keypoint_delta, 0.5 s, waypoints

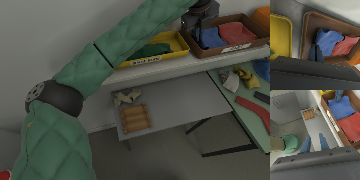R 476 290 299, -68 73 9, -4 -16 99, 29. L 253 335 459, 37 92 8, 90 -38 23, 3. Base. Camera 748, -2 85 52, 100 3 0

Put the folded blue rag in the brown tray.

R500500500 L503498501513495502487505496 B500500500
